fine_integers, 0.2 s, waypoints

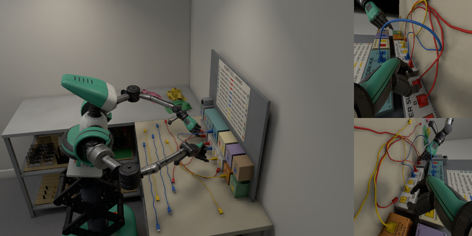R 654 -212 106, 70 -2 -71, 3 100 0, 13, tips 13 27 123, 17 66 126, 6 44 74, -10 41 65, -21 39 59. L 701 123 57, 70 0 -72, 0 100 0, 17, tips 15 -25 125, 15 -70 125, 6 -43 74, -10 -40 66, -22 -39 59. Base. Camera 248 -1470 1091, 17 86 -48, 98 -19 -1
65373,-21187,10641,333,23608,-177,1261,1342,2720,12347,1709,6599,12580,632,4362,7403,-977,4101,6507,-2142,3906,5925,70131,12269,5683,24,23682,-29,1679,1517,-2464,12468,1501,-6981,12522,633,-4305,7390,-979,-4025,6566,-2168,-3935,5932,0,0,0

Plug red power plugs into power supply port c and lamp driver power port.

66528,-23173,7204,235,23526,-122,1184,1412,2805,12449,1671,6605,12571,633,4364,7414,-978,4003,6569,-2153,3937,5853,70151,12289,5686,21,23680,-25,1647,1535,-2467,12472,1503,-7015,12490,639,-4340,7348,-984,-4021,6552,-2121,-3940,5864,-3,1,5
